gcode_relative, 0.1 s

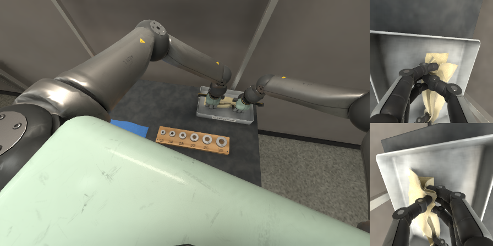R 653 -88 46, 33 8 -94, -92 -21 -34, 0, tips 0 -7 143, 23 0 143, 0 10 148, -23 -1 144. L 623 68 47, 34 8 -94, 92 20 35, 0, tips 0 -9 139, 23 4 142, 0 -19 147, -23 -6 143. Base. Camera 115 24 738, 41 17 -90, 39 -92 0

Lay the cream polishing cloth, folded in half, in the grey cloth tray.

T1 G91 G1 X-1.2 Y-1.0 Z-2.0
T2 G91 G1 X-2.2 Y-1.2 Z-2.4 A0.0 B0.0 C0.0 S0.2
